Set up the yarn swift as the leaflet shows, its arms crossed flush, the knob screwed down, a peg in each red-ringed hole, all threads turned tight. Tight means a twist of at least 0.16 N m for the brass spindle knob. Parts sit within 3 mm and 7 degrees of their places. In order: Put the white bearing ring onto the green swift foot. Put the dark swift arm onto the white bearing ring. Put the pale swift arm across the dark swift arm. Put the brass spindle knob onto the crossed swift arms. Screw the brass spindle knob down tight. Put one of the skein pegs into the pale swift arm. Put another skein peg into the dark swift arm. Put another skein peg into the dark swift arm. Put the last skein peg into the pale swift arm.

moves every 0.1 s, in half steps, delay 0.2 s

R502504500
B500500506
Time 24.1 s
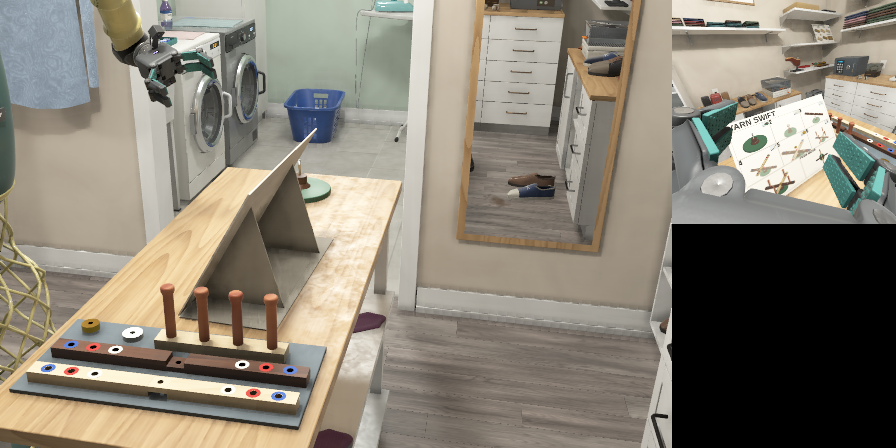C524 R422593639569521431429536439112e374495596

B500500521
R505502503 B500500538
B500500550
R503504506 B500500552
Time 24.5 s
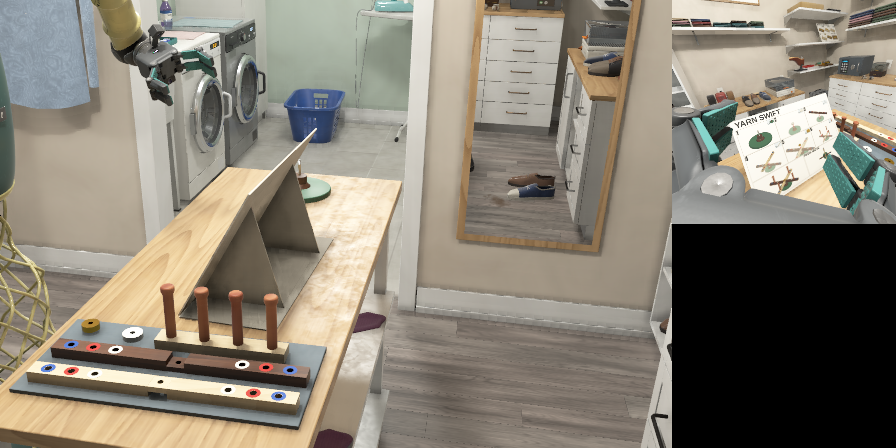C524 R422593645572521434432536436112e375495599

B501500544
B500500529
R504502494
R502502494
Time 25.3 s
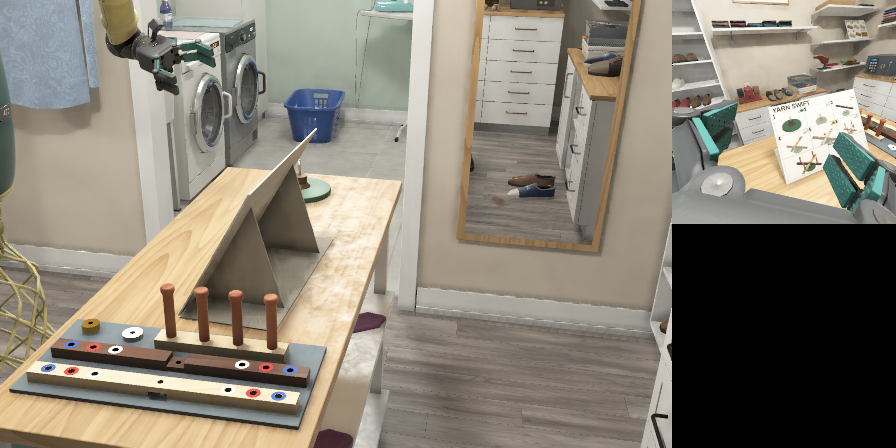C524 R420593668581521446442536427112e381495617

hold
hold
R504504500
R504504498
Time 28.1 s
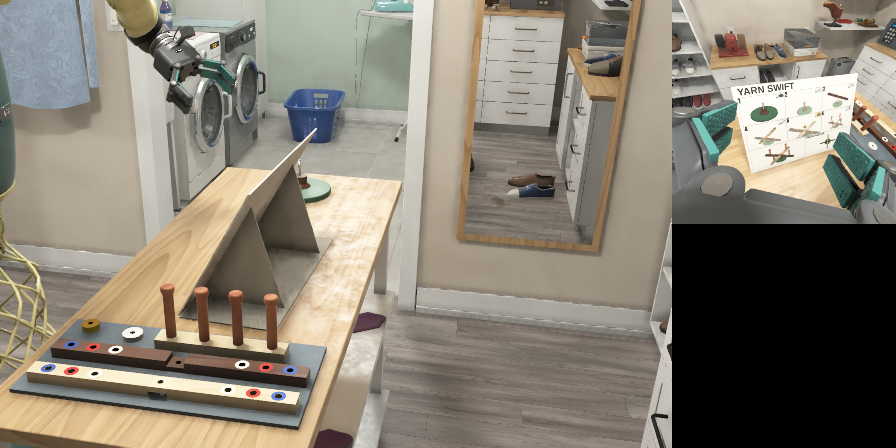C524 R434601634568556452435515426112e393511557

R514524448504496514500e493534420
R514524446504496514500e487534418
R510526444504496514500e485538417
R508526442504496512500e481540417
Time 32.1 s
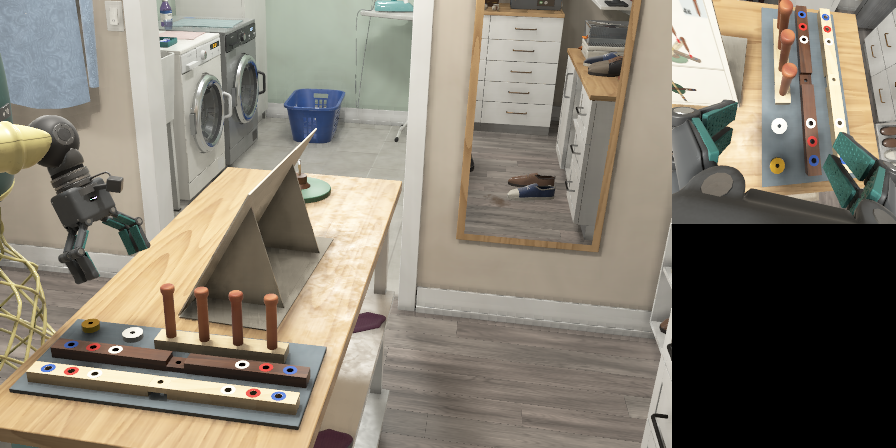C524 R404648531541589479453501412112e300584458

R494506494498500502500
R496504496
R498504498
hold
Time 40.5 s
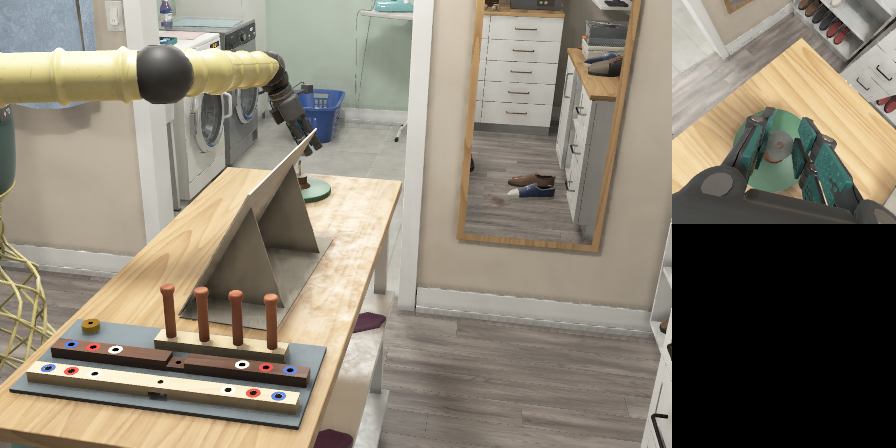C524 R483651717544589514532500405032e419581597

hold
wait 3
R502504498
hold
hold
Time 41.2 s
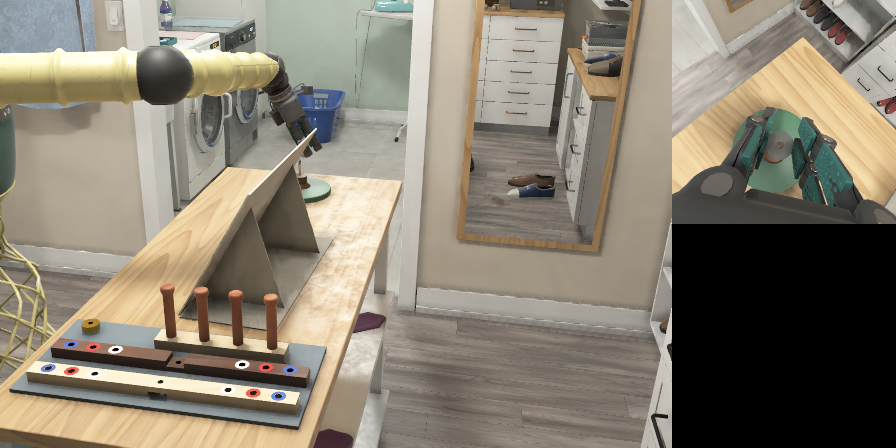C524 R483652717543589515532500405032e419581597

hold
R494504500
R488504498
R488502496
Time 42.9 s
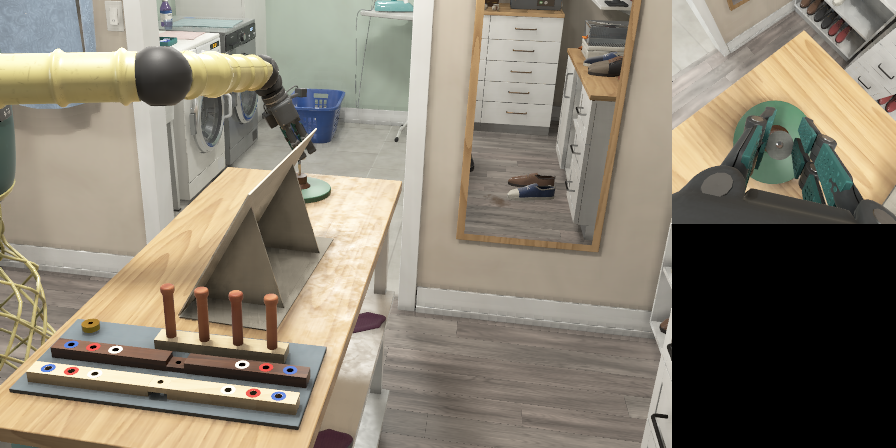C524 R479653715543589514532500405032e419581594

R502510500502500500500
R502512500
R502514500
R502516502
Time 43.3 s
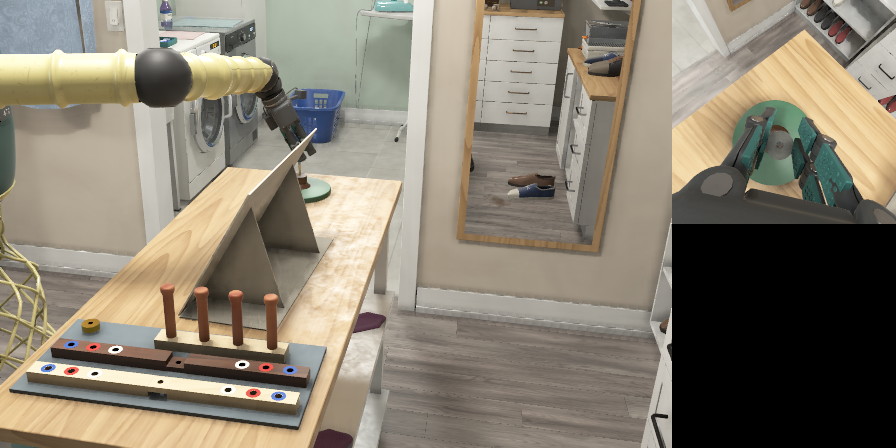C524 R479654715544588516532501405032e419582594

hold
hold
hold
R502516500
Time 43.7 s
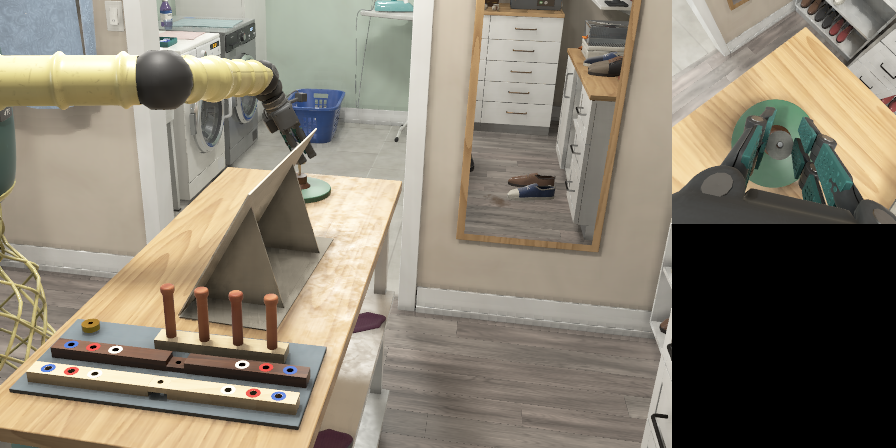C524 R479656715544589515532500405032e419583594

R502530500
R502538500
R500542500
R500534500
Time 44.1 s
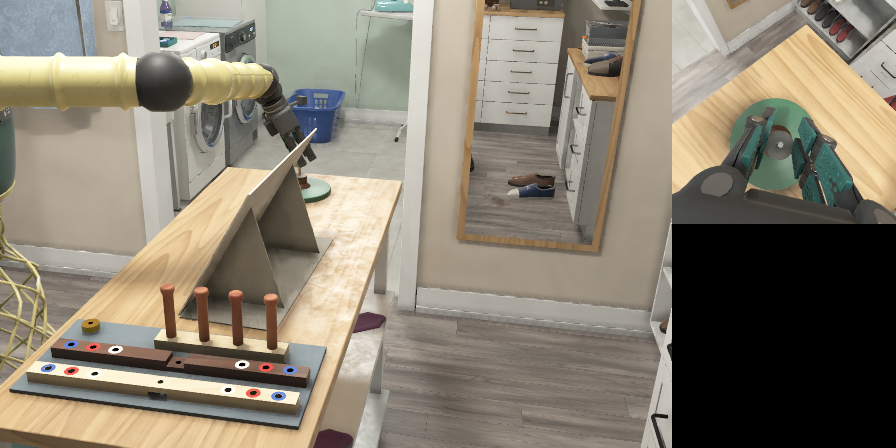C524 R479659715544589515532501405032e419584594

R500526500e500510498
R500516500e500508496
hold
hold
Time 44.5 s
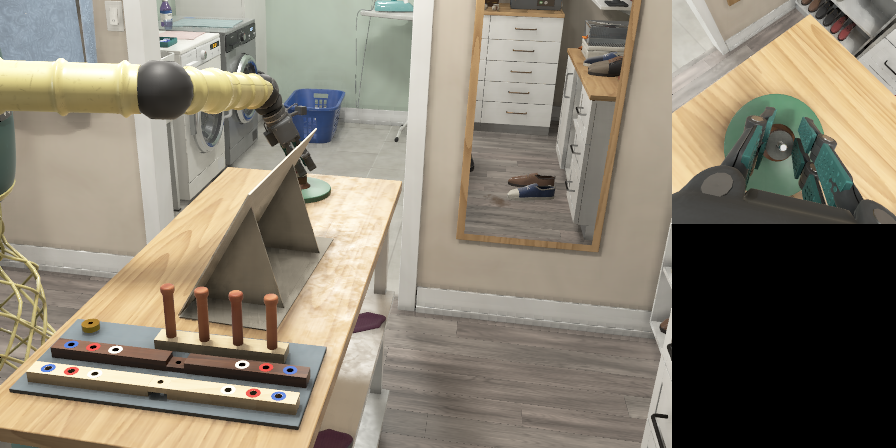C524 R479665715544589515532500405032e419588595

hold
R502506500500500500518
hold
hold
R502504500
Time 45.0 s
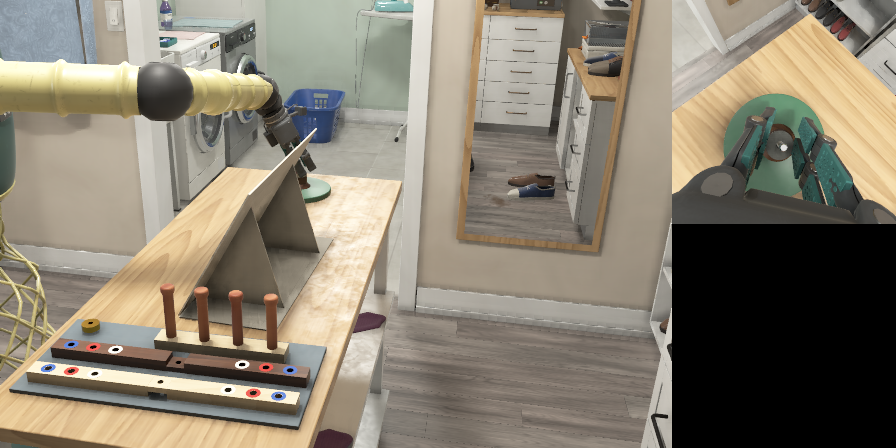C524 R479665715544588515532500405037e419589595

hold
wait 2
R502478500500500500495
R500450496
R493430482
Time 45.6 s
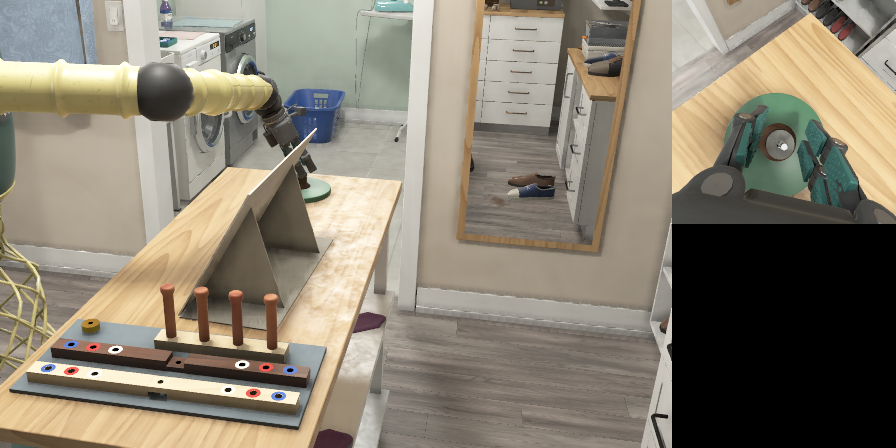C524 R479665715544589515532500405050e419589595

R479424465
R466438443500504502500
R456456423498508502500
R451468412498508502500
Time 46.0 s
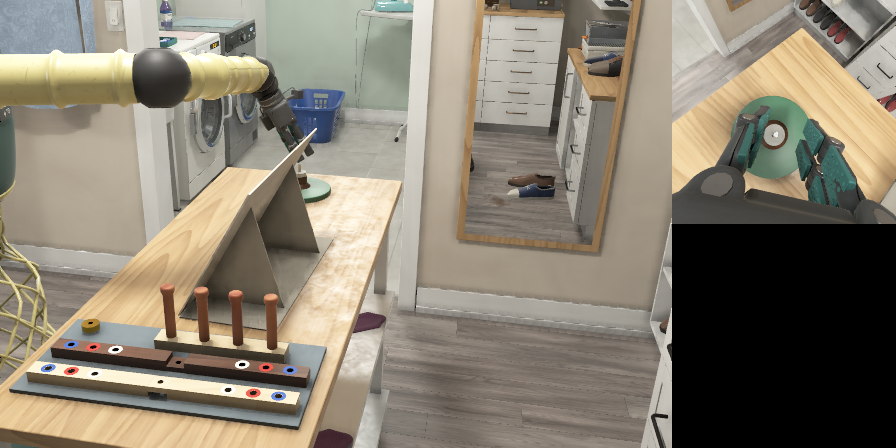C524 R475649709545588515532500405045e419577585

R449476408500506502500e489472404
R449482408500506502500e485478401
R449488406498506504500e481476403
R451492404498506504500e477476403
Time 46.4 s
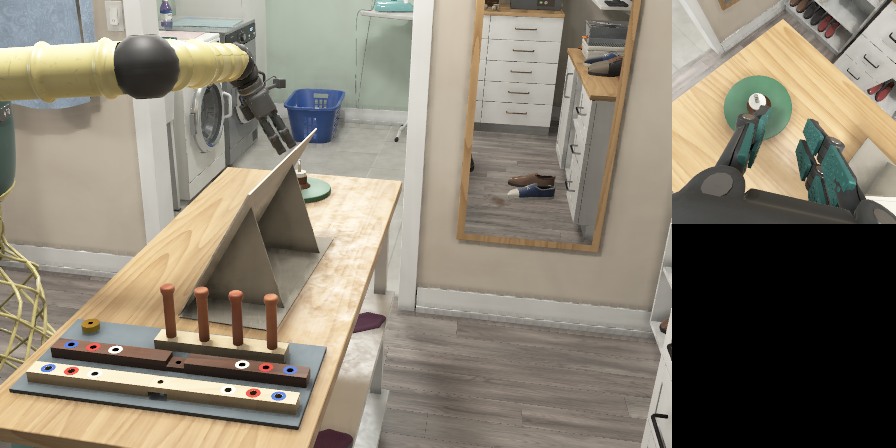C524 R465642693545588513527501404045e418572570

R453496402498506502500e473482403
R457500401498506502500e469486401
R457506401e465490403
R459510401500506502500e461494405
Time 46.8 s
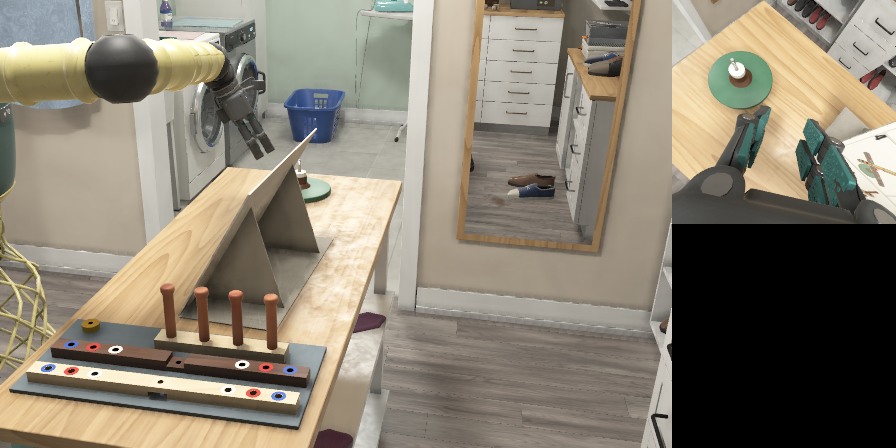C524 R452639670545588511523500403045e411568544

R459510401500508502500e457496407
R461510399498508502500e453498408
R461512399498510504500
R461516401498510504500
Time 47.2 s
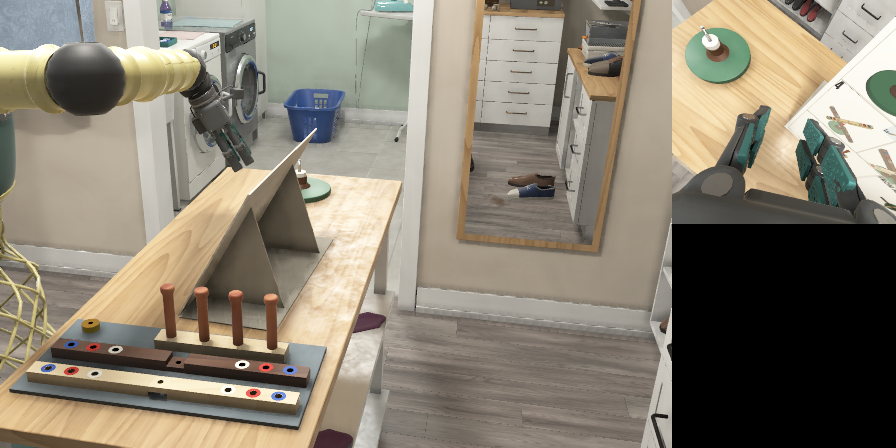C524 R442639648545589509518501402045e402569523

R463516401498508502500
R463518401498508502500e433508410
R463518401500508502500e425514410
R463520401500508502500e417512407
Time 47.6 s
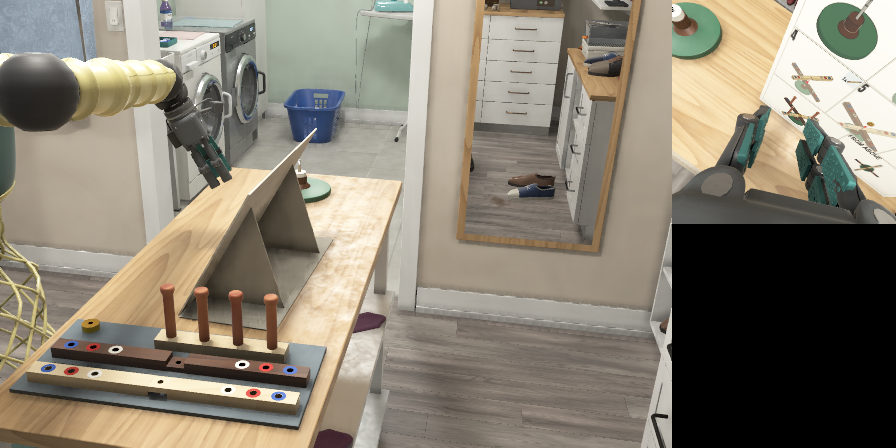C524 R433642625545589506512501401045e388570504

R465518399498506502500e411512413
R465518401498506502500
R465518403498508502500
R467520401498508502500
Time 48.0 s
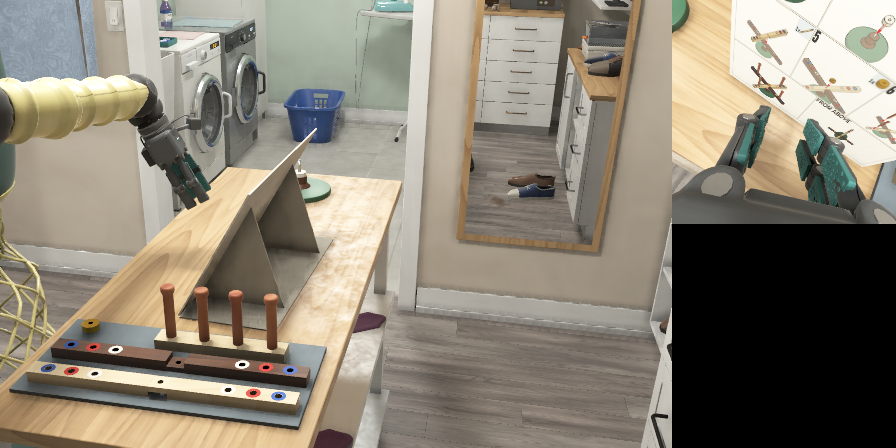C524 R424645603545589504507501400045e369573485

R469518401500508500500
R469518399500508500500
R471518399498508502500
R473518399498508502500
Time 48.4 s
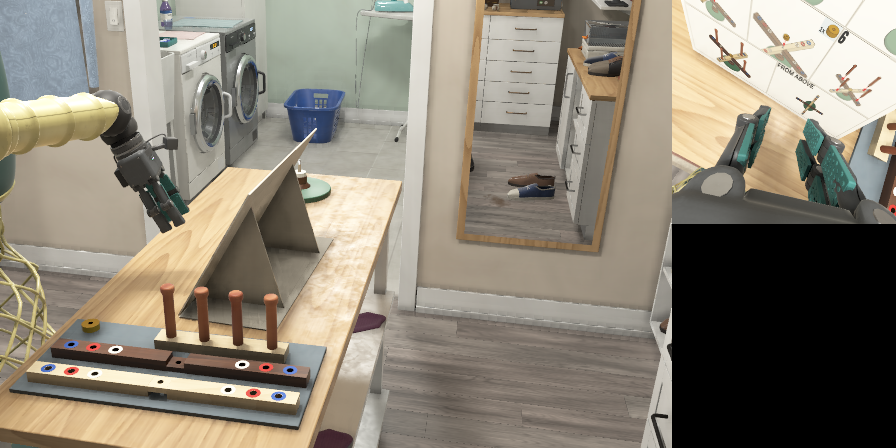C524 R417648584545589502502501400045e352576473

R475518399498510502500
R475518397498510502500
R479516397500508500500
R485516397500506500500
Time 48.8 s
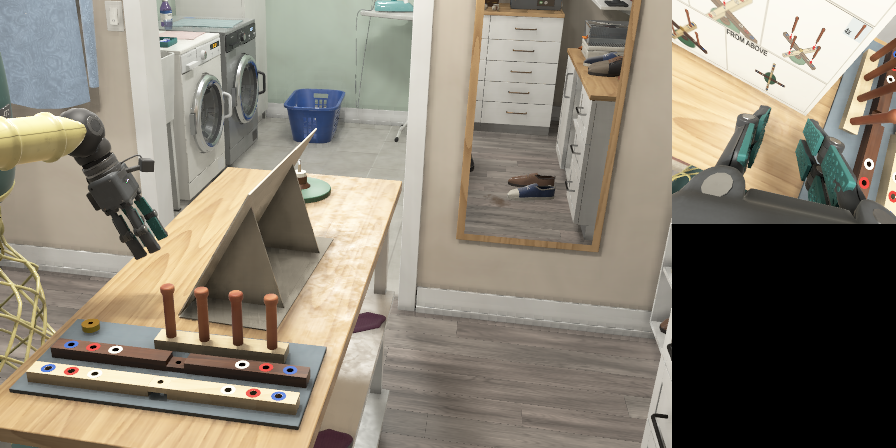C524 R410651561544590499495501400045e325580462

R493516396
R507514396498504502500
R521512397498506502500e418512495
R535516405498508500500e448506498
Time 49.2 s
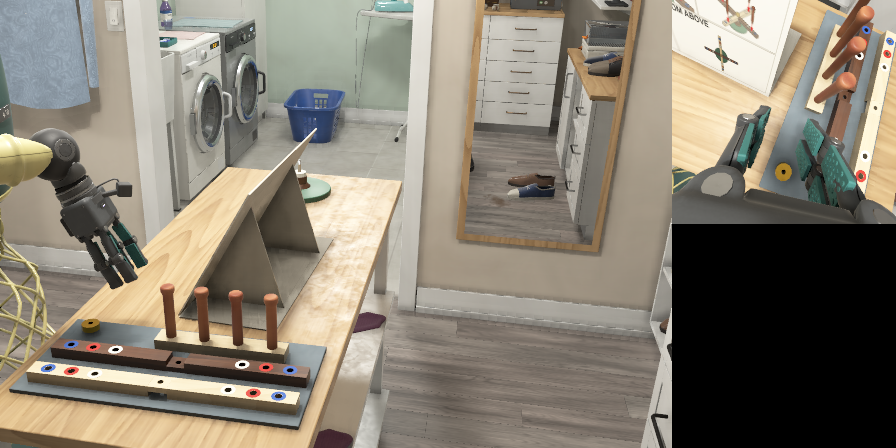C524 R406654538544590497491501400045e299585457

R545522415498508500500e472502499
R544528437500508500500
R537532457500508500500
R527532479498508500500
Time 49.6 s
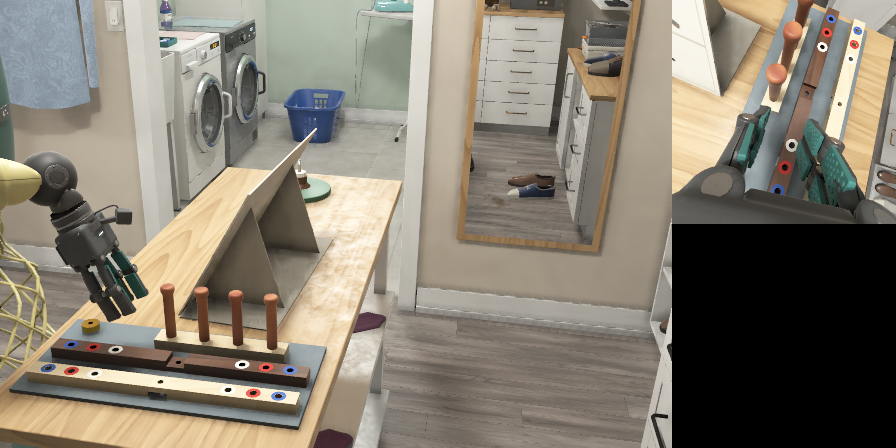C524 R414658514543590494486501401045e290586457

R518526493498506500500
R510518498
R506512500500502500500
hold
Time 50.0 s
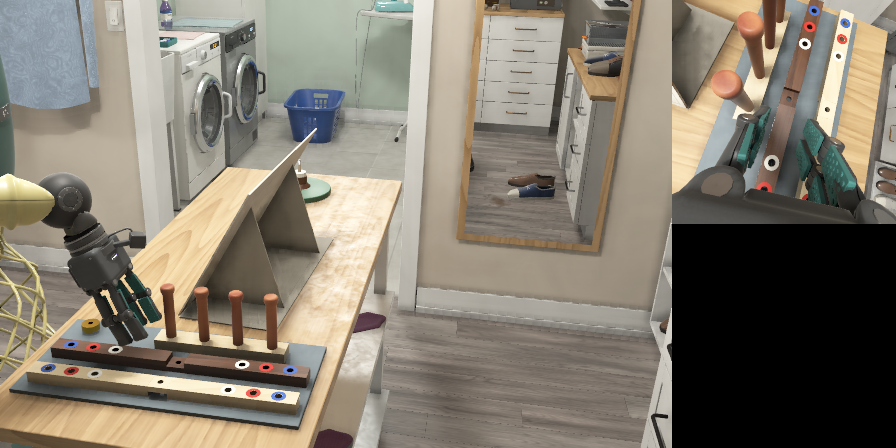C524 R418664509542590492481501402045e294586457

hold
hold
hold
hold
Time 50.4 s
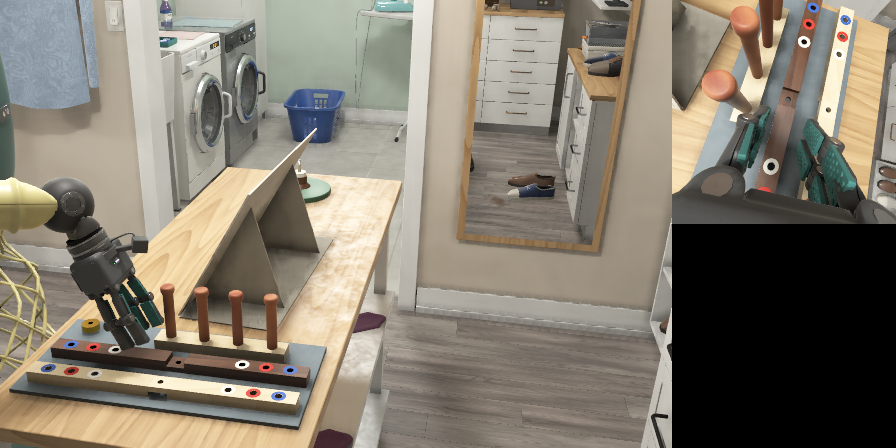C524 R419665509542590492480501402045e295586457

R502500504
hold
hold
hold
R510518504
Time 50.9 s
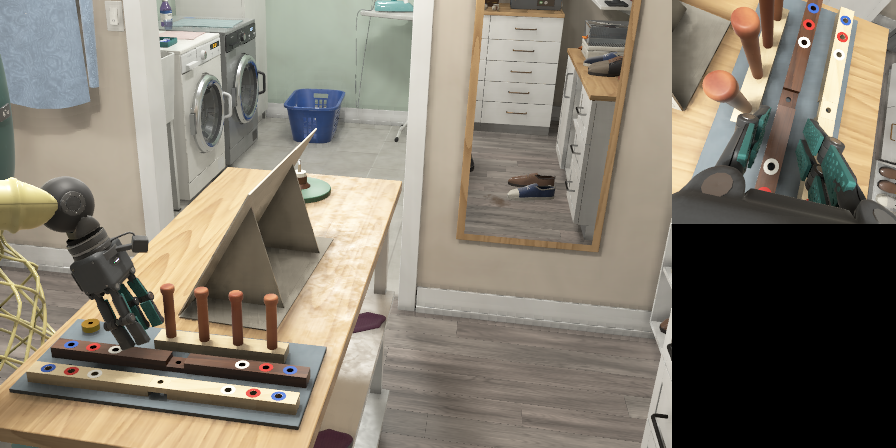C524 R419665509542590492480501402045e295586457

R516534505
R520542503
R520542499
R516532499
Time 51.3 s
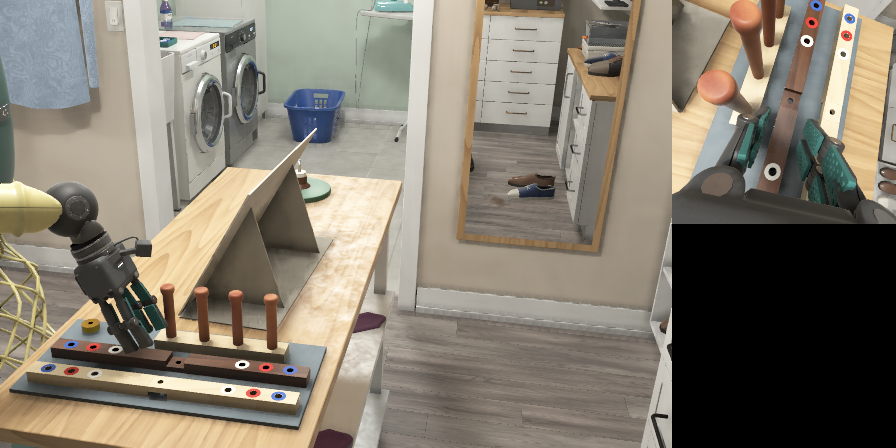C524 R420668510542590492481501402045e298586457

R510522500
R504512502
hold
R502502504
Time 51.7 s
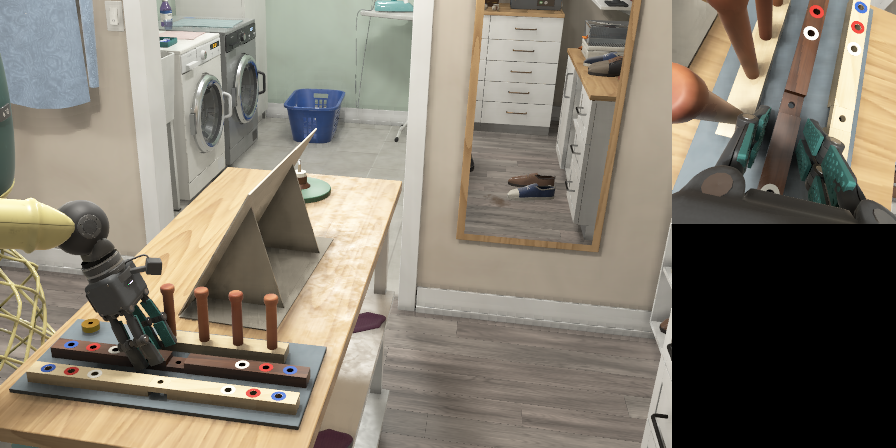C524 R423675509542590492480501402045e303586458

hold
R502504500498500500460
R502502500498500500460
R502502502500500500460
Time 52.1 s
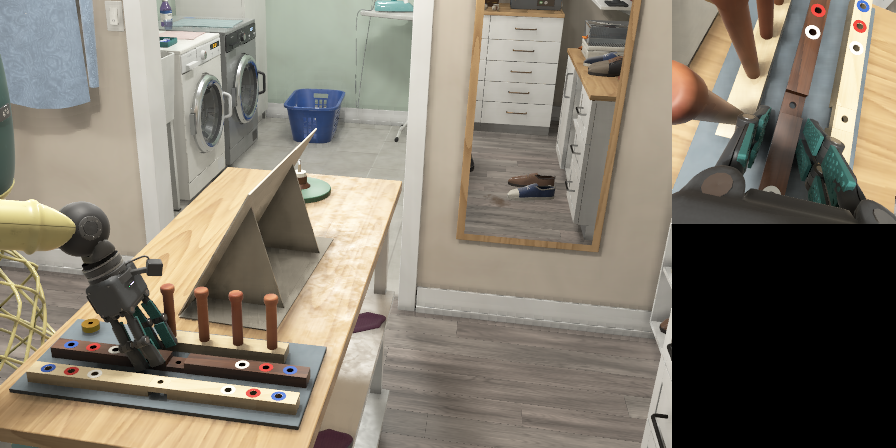C524 R423675510542590492480500402045e303586458

R502502502500500500468
hold
hold
hold
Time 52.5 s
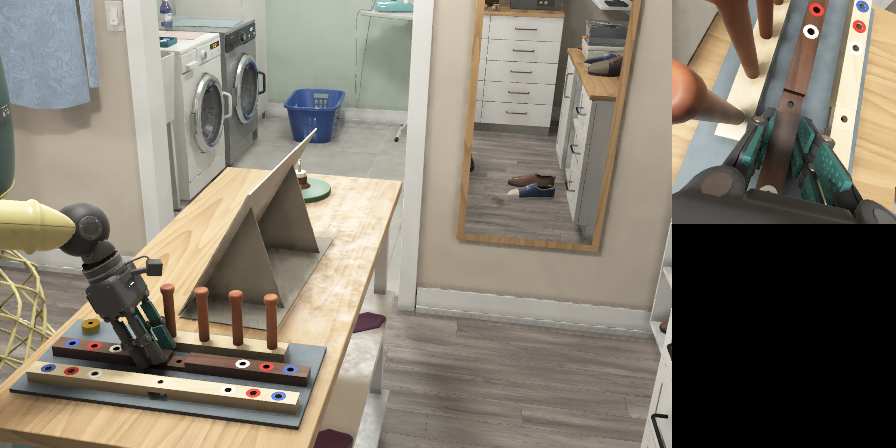C524 R423675509542590491480500402030e303586458

hold
R498478502
R492448504
R488422508
R486406510
R489398516
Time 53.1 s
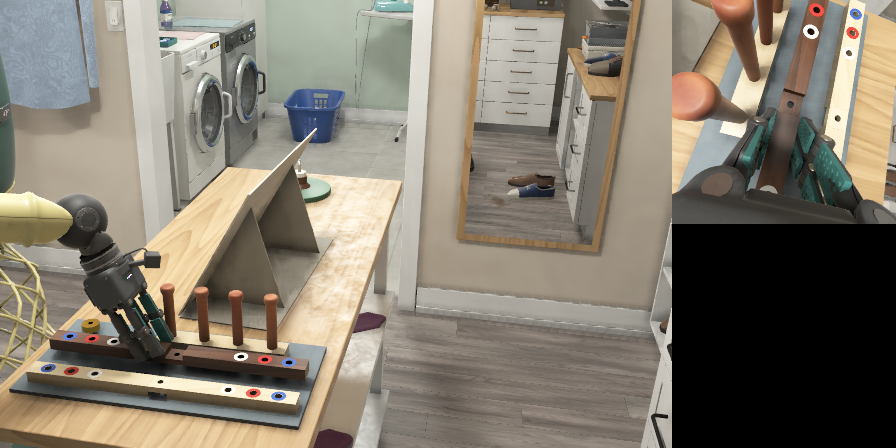C524 R422670509542590492480500402030e300586458

R491396520
R495396524
R497398528500502500500
R501398532
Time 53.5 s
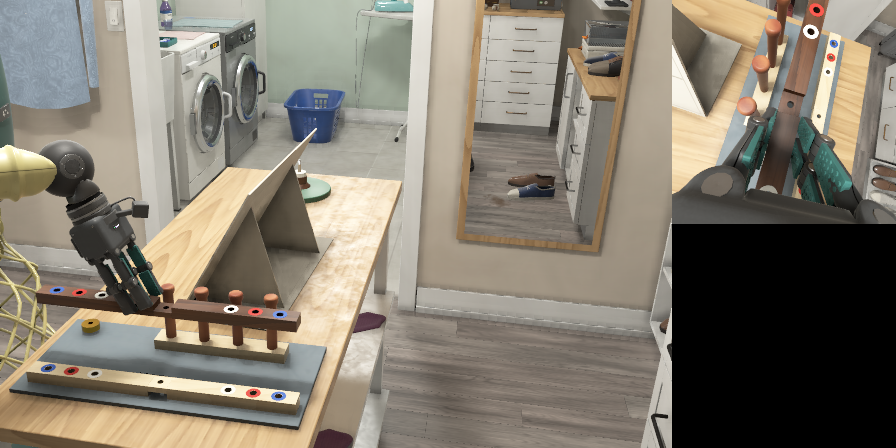C524 R419648512542590492480500402030e294585457

R505400538500502500500
R508406548
R512412558500502500500
R518424575
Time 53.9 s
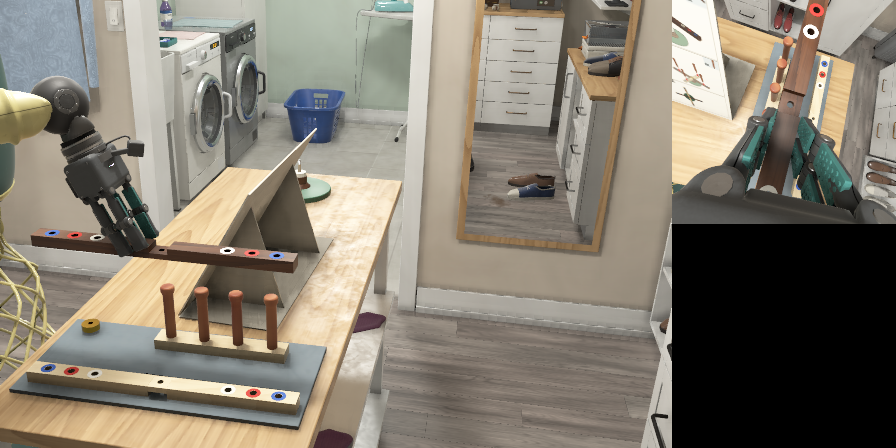C524 R419626519542590491479500402030e298583457

R519438589e568472512
R523452599500502500500
R523466603
R525470603
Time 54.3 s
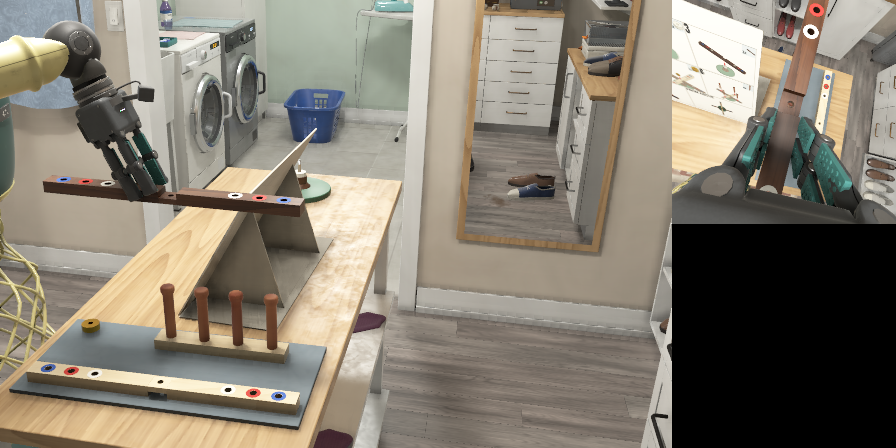C524 R422607536542590491478500403030e319573461

R523476603500502500500
R525482603
R525488605
R525492607500502500500e583466547
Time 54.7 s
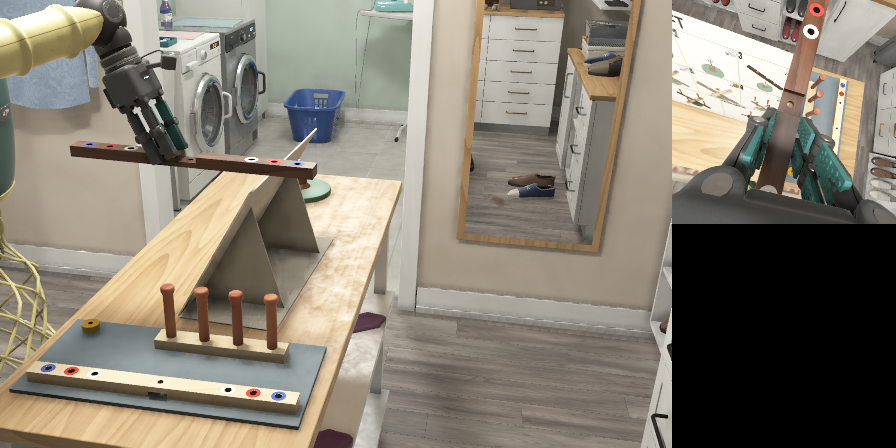C524 R427601558541590489475500403030e340563469

R525492607e582468553
R525496607500502498500e580468559
R525498607e576468562
R525500607e576472570
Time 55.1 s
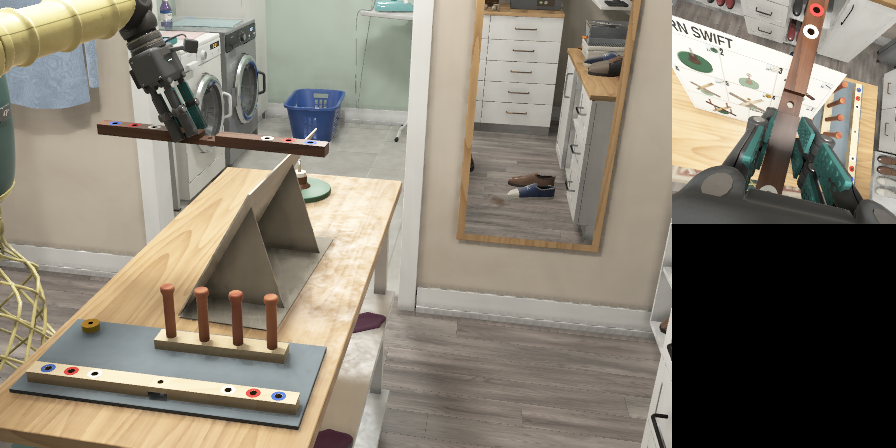C524 R432599581541591488474499403030e362555483

R525500607502502500500
R525502607
R525504607
R525508607500500498500e563484582
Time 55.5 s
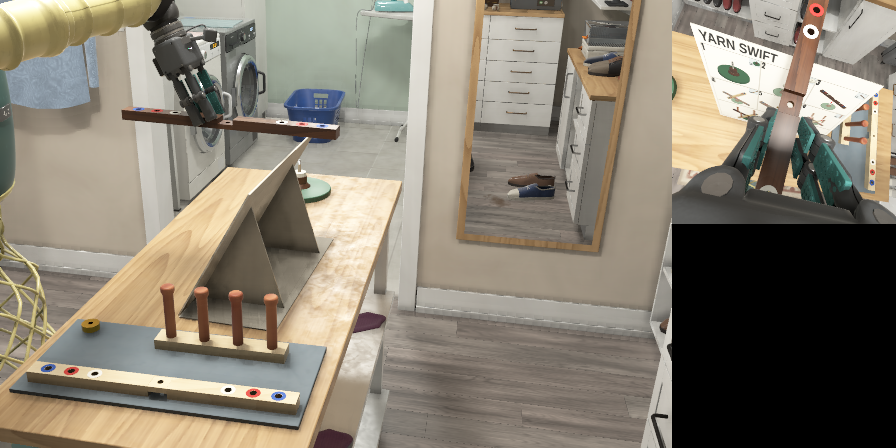C524 R438598604541590488472500404030e380548501

R525508605500502498500e561488588
R525510605e555486590
R525512605502502500500e551490592
R525516605
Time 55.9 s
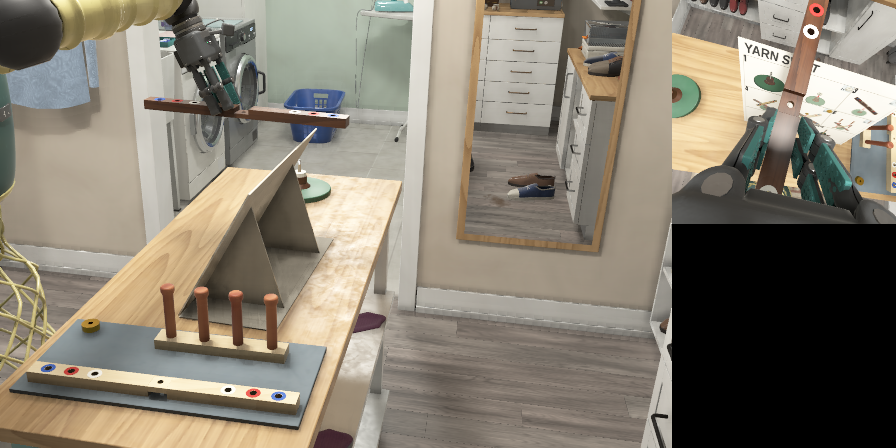C524 R443599627541590487471500404030e395546521

R525520605500502498500
R525522605
R525524603e535502595
R525528601e533512597
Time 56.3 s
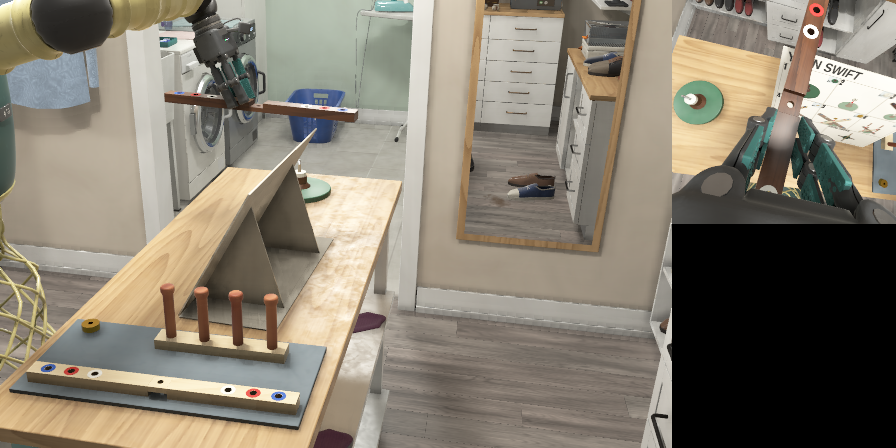C524 R449603650541590486469500405030e406545544

R525534599502502500500
R525540599
R523546597
R523552593500500498500
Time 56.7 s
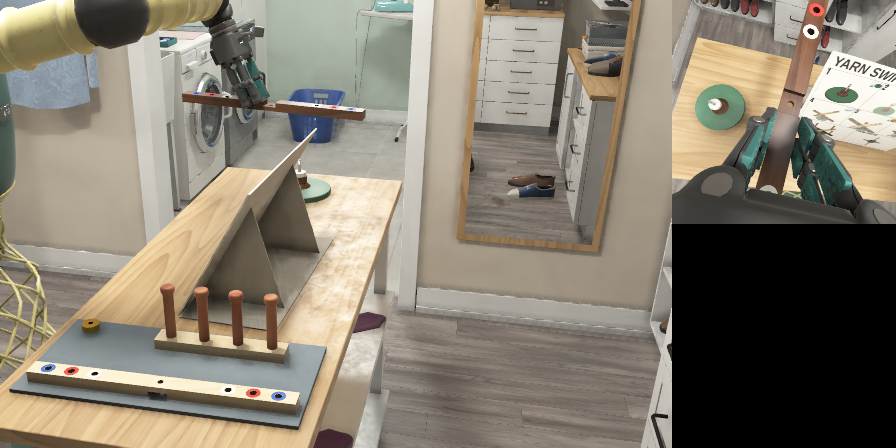C524 R453608669540591486468500405030e412548560

R523558587500502498500
R521566583e511538582
R521574579
R522576575500502498500
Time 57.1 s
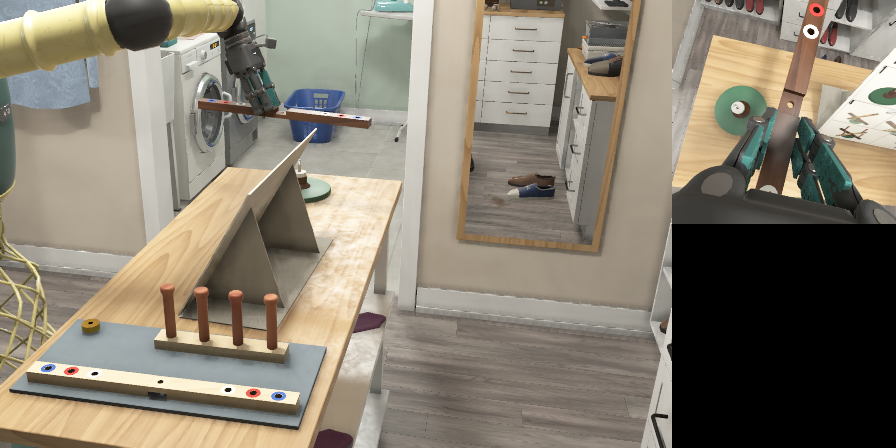C524 R458618690540591486467499406030e416553581

R522572573
R518568569
R516562559502500498500
R515556542
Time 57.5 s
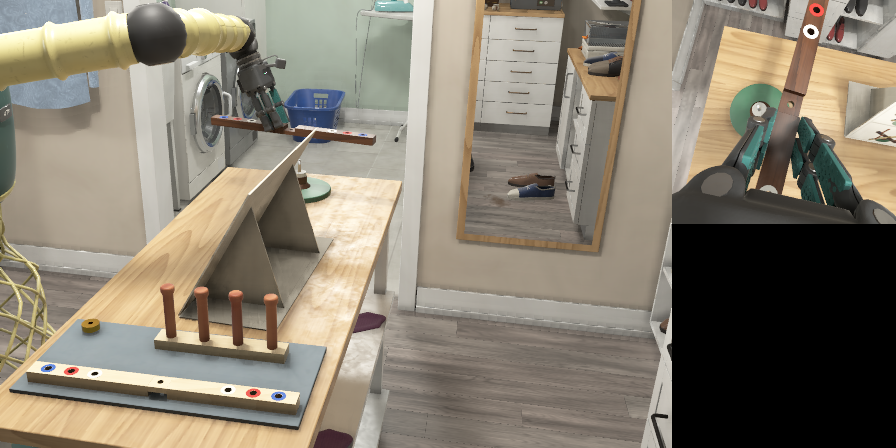C524 R463635709540591485466499406030e417566604

R511548530
R507540520500500498500
R508532512
R504526506
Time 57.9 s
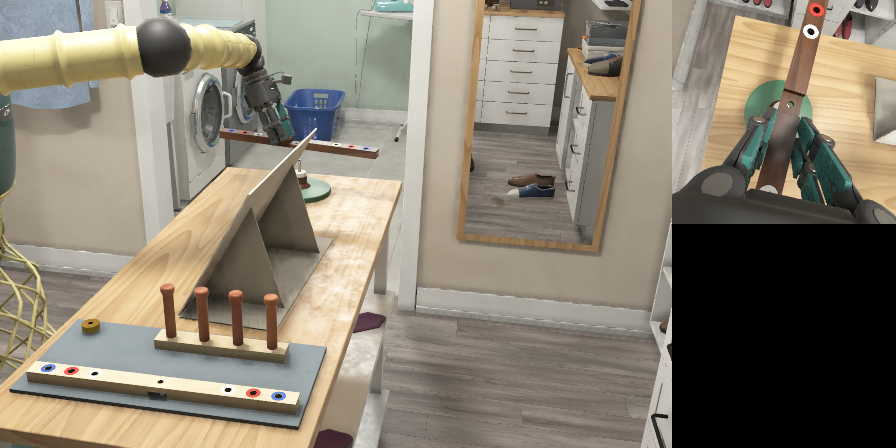C524 R465646718540591485465500406030e417572612

R502520500
R502512498
R502508500500502500500
hold
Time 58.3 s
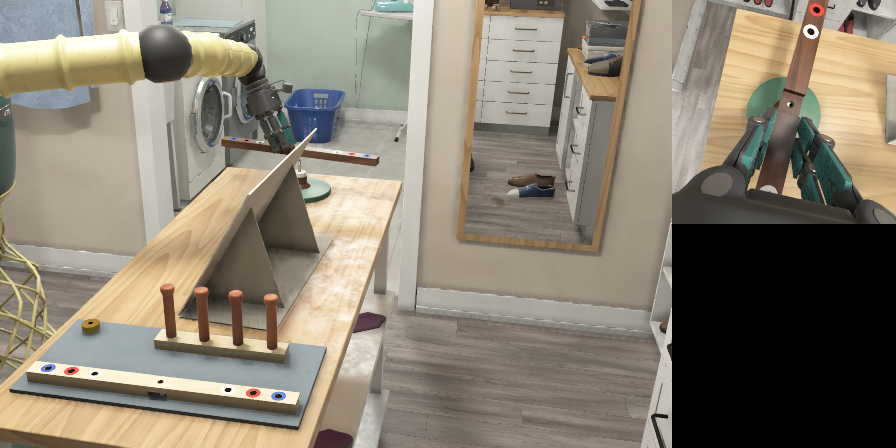C524 R466651719541590485465500406030e416575614

R502504500
hold
hold
hold
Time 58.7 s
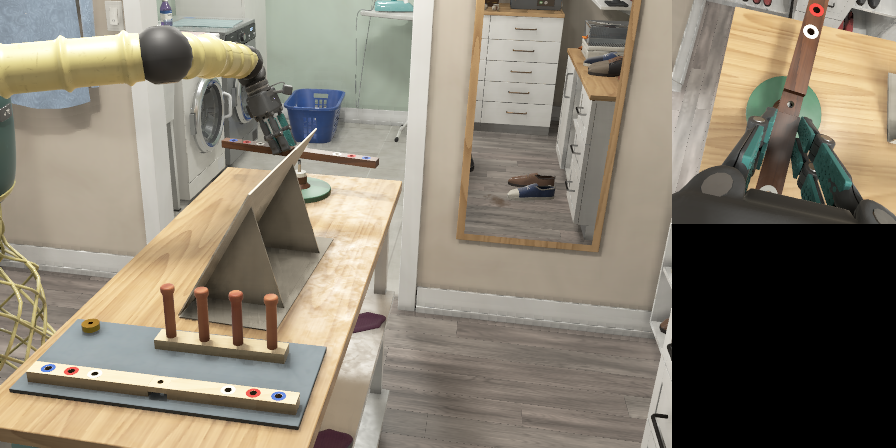C524 R466652719540590485464500407030e416575614

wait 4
R504504498
R504506494
R506508492
R506508494
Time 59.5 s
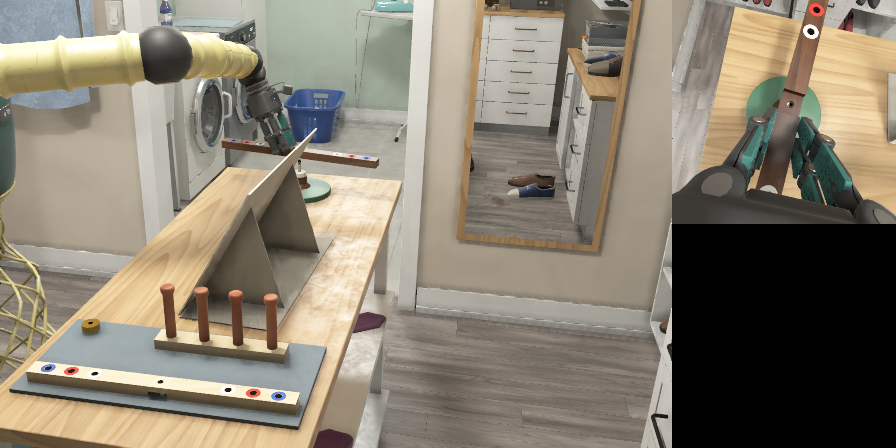C524 R466652719540590485464500407030e416575614

R504508498
R502510500
R502510500
R502510500
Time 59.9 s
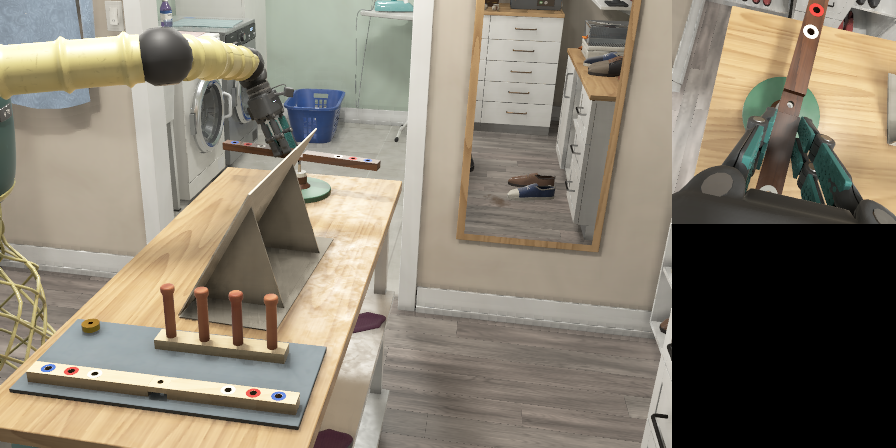C524 R466653718540590485464500407030e417576613

R502510500
R502510500
hold
hold
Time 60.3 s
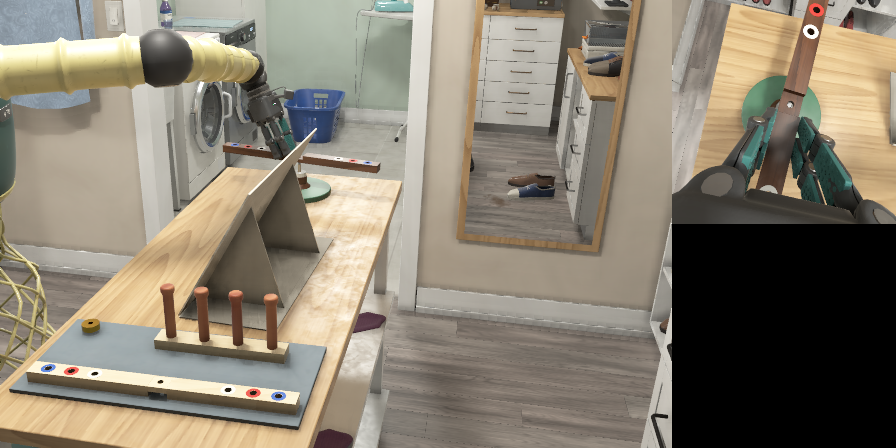C524 R466655718540590485464500407030e417577613

hold
R502506502
R502512502
R502522500
R502530500
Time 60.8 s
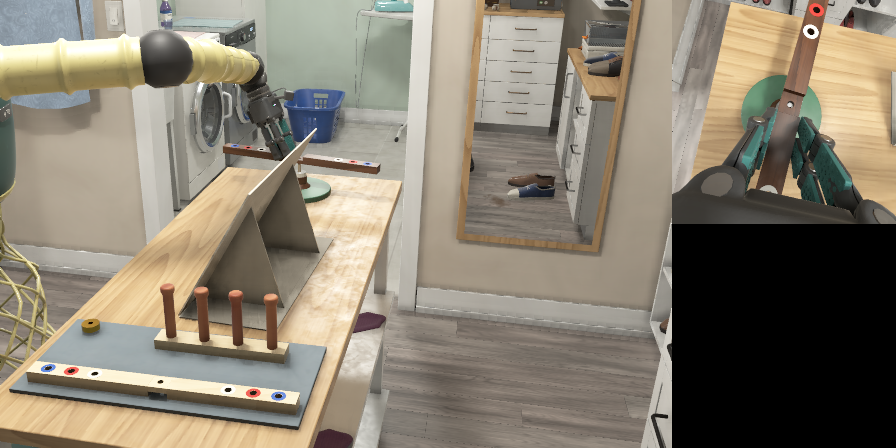C524 R466655718540590485464500407030e417577613

R502532500
R502528500
R502518500
hold
